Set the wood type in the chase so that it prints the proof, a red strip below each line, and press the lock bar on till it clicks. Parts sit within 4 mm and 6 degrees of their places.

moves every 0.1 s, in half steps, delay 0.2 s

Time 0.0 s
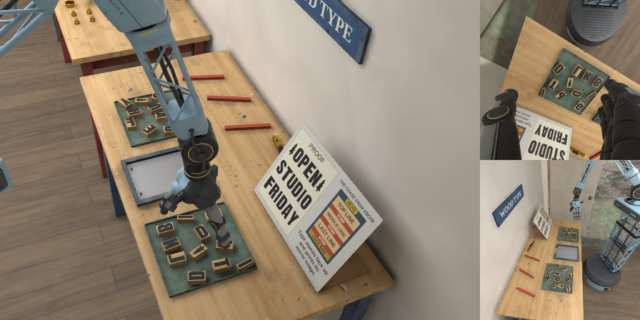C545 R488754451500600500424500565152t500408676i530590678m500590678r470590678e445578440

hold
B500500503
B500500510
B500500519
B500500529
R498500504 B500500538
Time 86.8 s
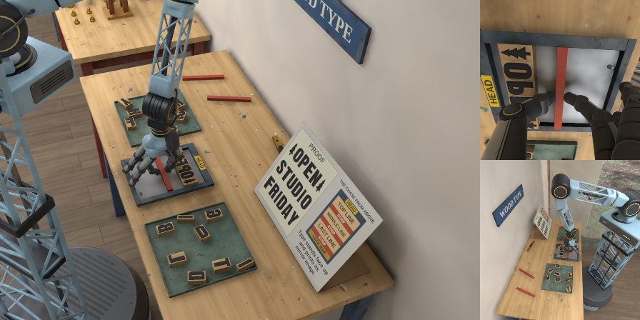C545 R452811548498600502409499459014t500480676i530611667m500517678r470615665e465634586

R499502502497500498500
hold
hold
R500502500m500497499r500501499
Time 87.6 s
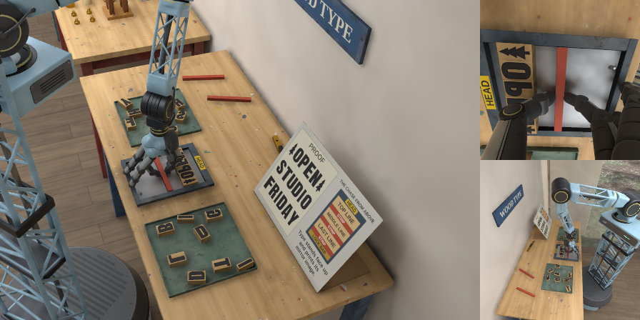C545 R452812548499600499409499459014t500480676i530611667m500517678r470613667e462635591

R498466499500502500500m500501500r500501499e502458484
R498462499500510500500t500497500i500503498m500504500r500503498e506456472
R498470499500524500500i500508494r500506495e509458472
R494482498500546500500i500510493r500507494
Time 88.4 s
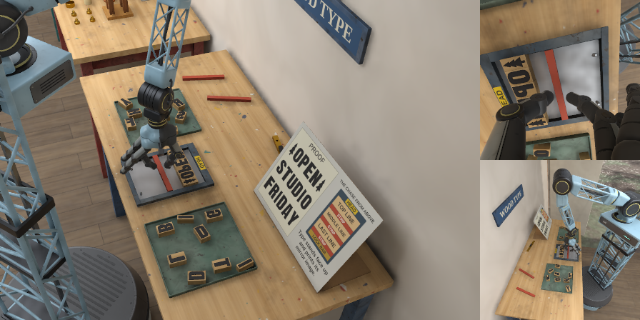C545 R450804548499600499400499498023t500476676i530621660m500522678r470618663e467624578

R490500497500580500500r500504496
R491500496500580500500
R494500495500578500500
R494500495500570500500i500500499
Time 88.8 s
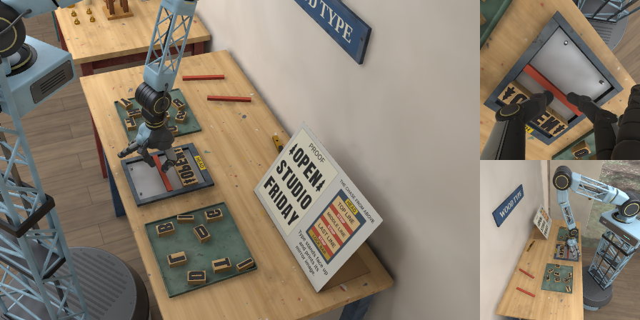C545 R448804547500600500417500555024t500475676i530624657m500523678r470623658e473623567

R492498497500560500500
R494498498500544500500i500501499e515500459
R497500498500526500500
R498504499502512501500
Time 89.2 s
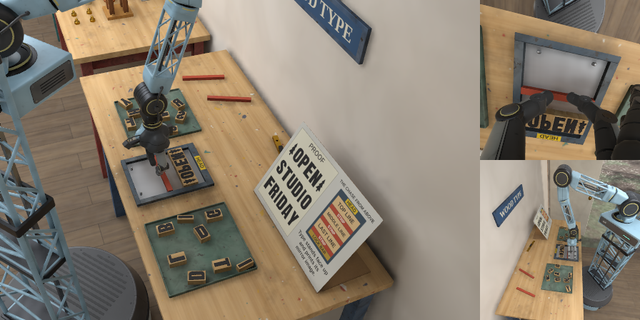C545 R447803546500600500453500589024t500475676i530624657m500523678r470625657e476623558

R500508500
R500506500
R500504500
hold
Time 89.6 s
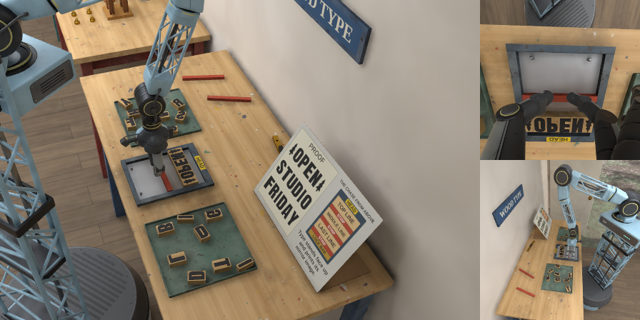C545 R447805546499600500461499592024t500475676i530625657m500523678r470625657e477624555

hold
hold
R500514500t500496500m500504500
R500526500498500499500t500493500m500507500
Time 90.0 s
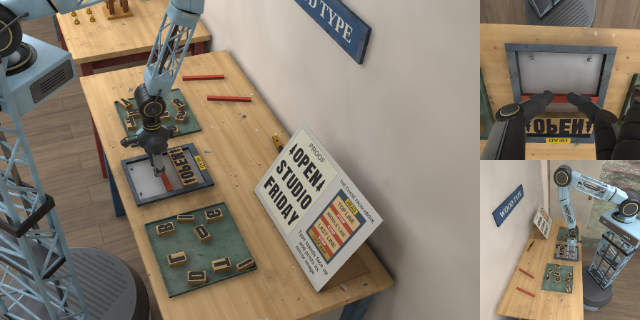C545 R447805546500600501461499592024t500475676i530625657m500523678r470625657e477625555

R500530500t500490500m500510500
R502524501t500488500m500511500
R508516503t500489500m500510500
R518504509
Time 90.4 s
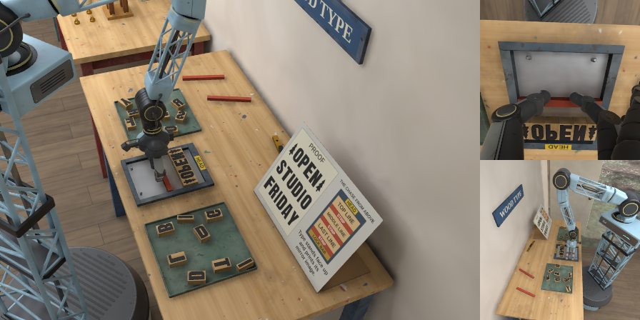C545 R447811546500600500461500592046t500465676i530625657m500534678r470625657e478631557

R526500512t500496500
R529500514
R532500514
R532498514
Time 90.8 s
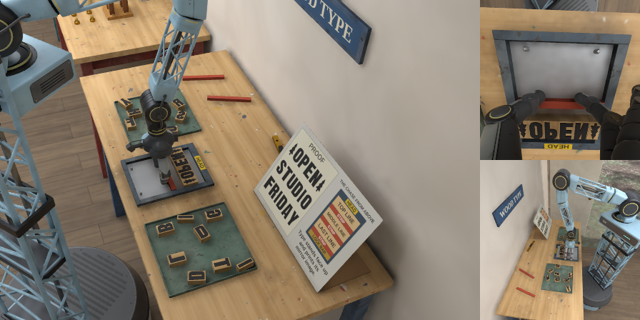C545 R453811548500600500461500592055t500460676i530625657m500538678r470625657e478630558

R531500515
R529500514
R526500512
R523500509
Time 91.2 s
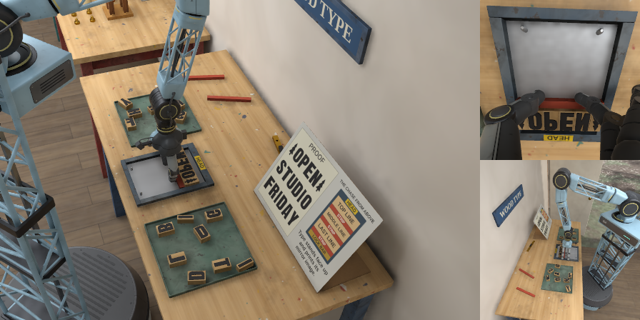C545 R459811551500600500461500592056t500459676i530625657m500538678r470625657e477628559

R515500506
R511500506
hold
hold
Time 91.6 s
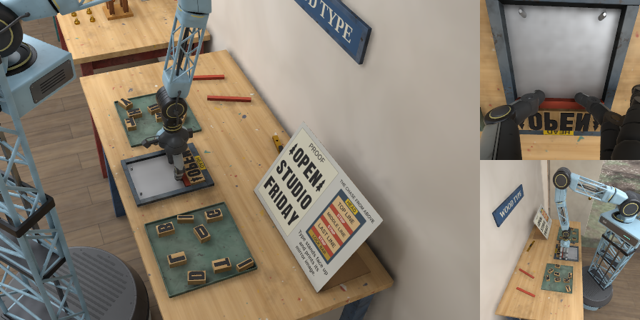C545 R462811553500600500461500592056t500459676i530625657m500538678r470625657e477628559

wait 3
R497498498
R494494498
R494478498
R498462503
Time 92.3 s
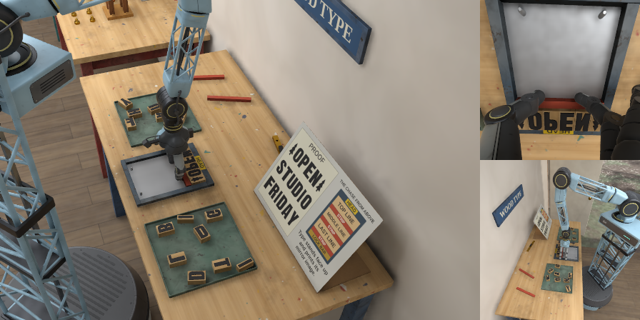C545 R462811553500600500461500592056t500459676i530625657m500538678r470625657e477627559

R498452519500504500500
R499452539500510500500
R497468568502516501500
R498486590502522501500
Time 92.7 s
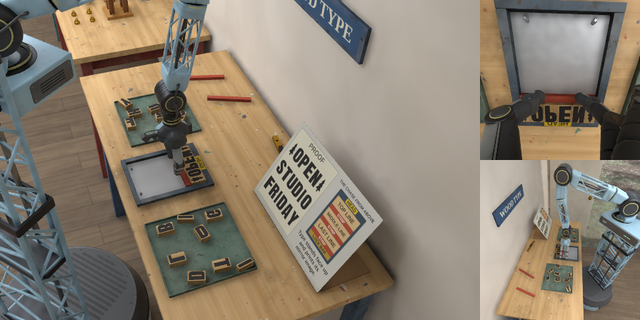C545 R461803555500600500463500593056t500459676i530625657m500538678r470625657e473617561

R498494603502524501500
R500496607500526500500
R499496606500526500500
R499496606502524501500
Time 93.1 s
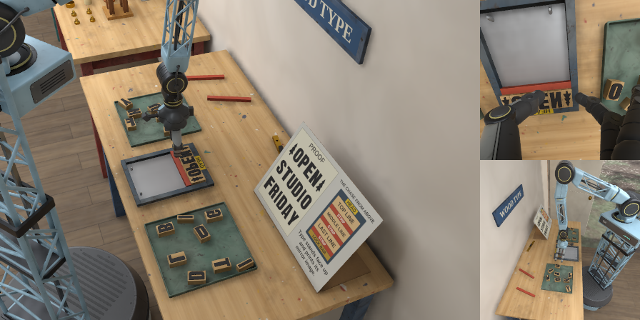C545 R461799578500600501481499598056t500459676i530625657m500538678r470625657e465615575

R499496606503524500500
R500496604503524500500
R499496606503524500500
R498496603503524500500
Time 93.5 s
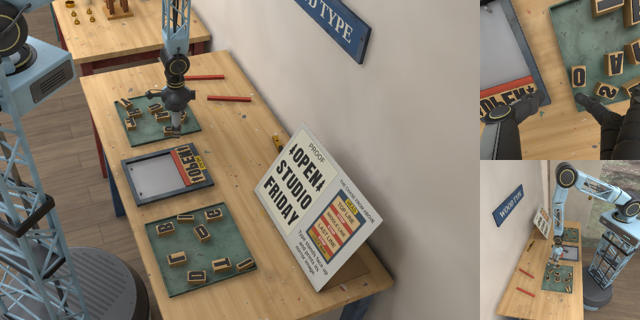C545 R461798601500600502500498600056t500459676i530625657m500538678r470625657e455614590

R499496589500522500500
R499500572500516500500
R498508546501510498500
R500516520
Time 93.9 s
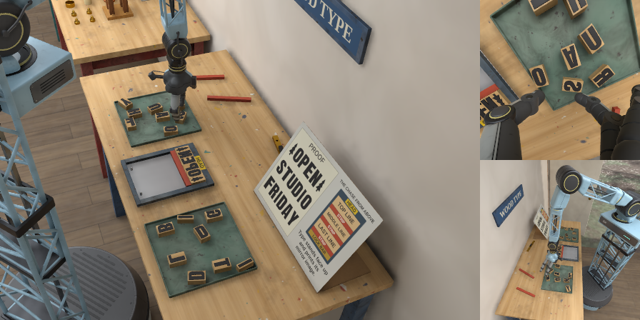C545 R460798618500600502515498599056t500459676i530625657m500538678r470625657e443615603

R501516506
R500512500502500501500
R498506499
R500504500
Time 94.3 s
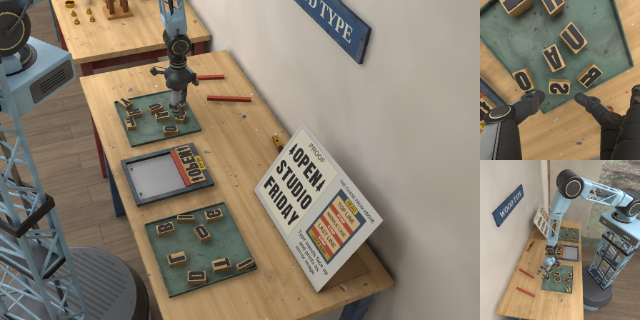C545 R460801623501600503518497598056t500459676i530625657m500538678r470625657e443619605

R500502500
hold
hold
R501512498
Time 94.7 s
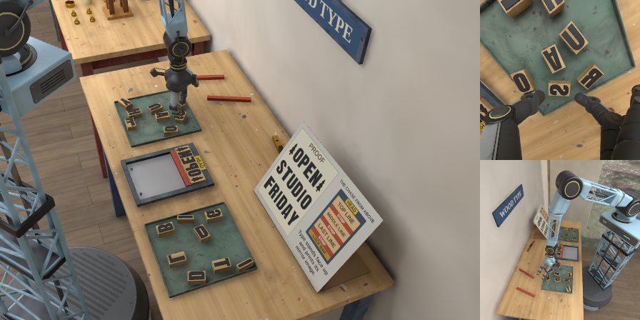C545 R460801623500600503518497598056t500459676i530625657m500538678r470625657e443619605

R503526500500502500500
R503536500
R503536500
R501530498
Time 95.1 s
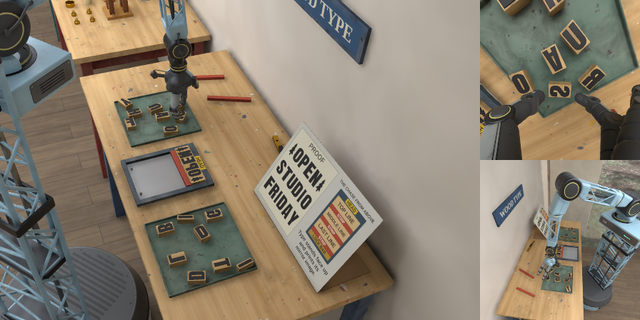C545 R461806623500600503519497598056t500459676i530625657m500538678r470625657e445624605

R500524500
R500514500
hold
hold
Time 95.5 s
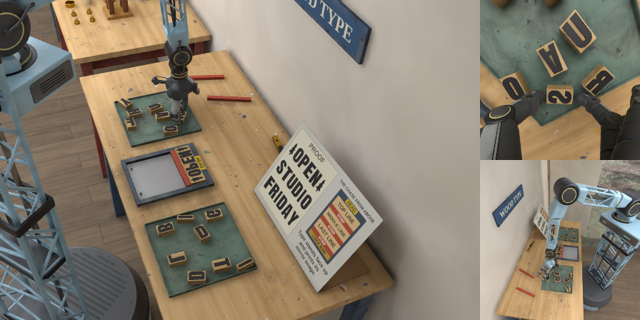C545 R461811623500600503519497598056t500459676i530625657m500538678r470625657e446629606

hold
Rt500504500m500497500
Rt500505500m500495500
Rt500505500
Rt500505500m500495500
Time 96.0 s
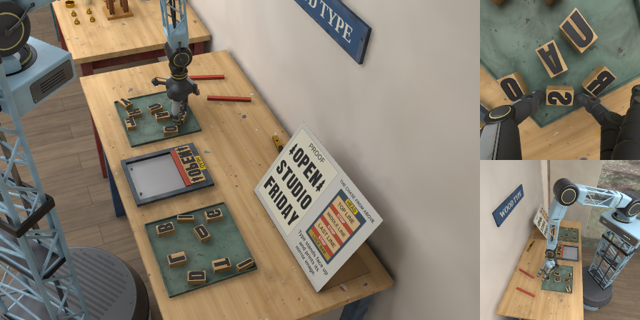C545 R461811623500600503519497598051t500462676i530625657m500536678r470625657e447629606

Rt500501500m500498500
Rt500501499i500496503m500497499r500496503
Ri500494505r500495505
Rt500503499i500493506m500496499r500495504
Rr500495505
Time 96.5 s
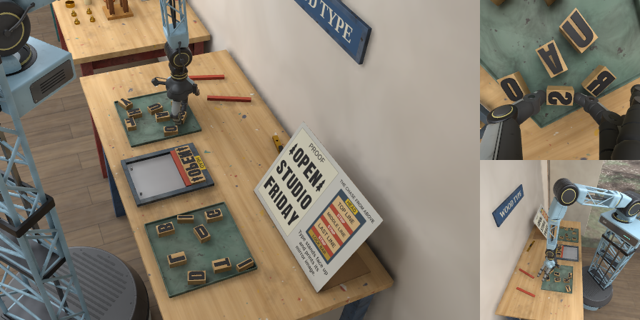C545 R461811623500600503519497598048t500463676i530622659m500534678r470622659e447629606

Ri500496503r500498501
hold
R500490500
R500472500r500498502
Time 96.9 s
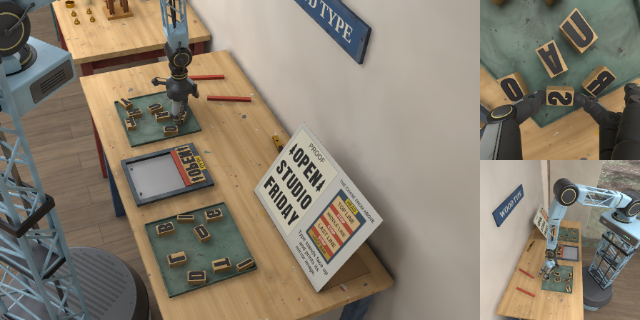C545 R461811623500600503519497598048t500463676i530616664m500534678r470618662e447629606

R500454493500502500500
R500440483500506500500
R499448457500512500500r500499500
R498472429500522500500r500502498
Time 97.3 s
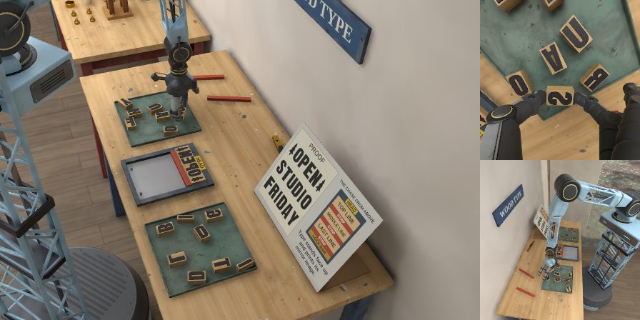C545 R461803621501600503521496598048t500463676i530616664m500534678r470617664e445620604

R498494406500528500500r500501499
R499498397500530500500r500499501
R499498394499532502500e566494412
R496498395499532502500
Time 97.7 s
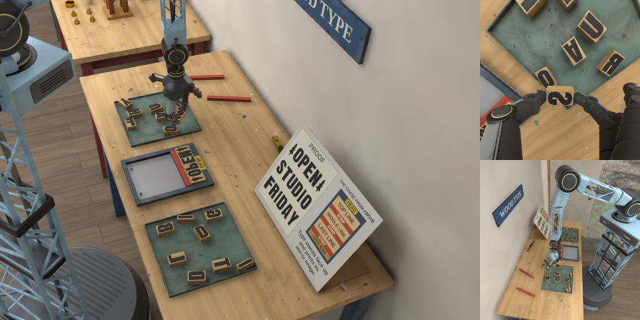C545 R461799603502600504539496592048t500463676i530616664m500534678r470617663e455615590

R496498395499532502500
R497498396500532500500
R497498396500532500500
R497498393499532502500
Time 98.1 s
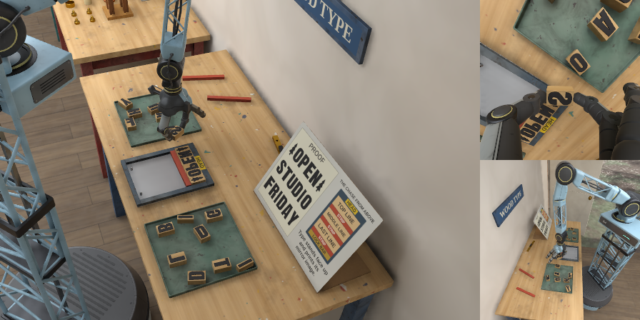C545 R460799580502600503560496580048t500463676i530616664m500534678r470615665e469615568

R497498396499532502500e543508375
R497498396500532500500e538508369
R499498394500532500500
R498498396500530500500
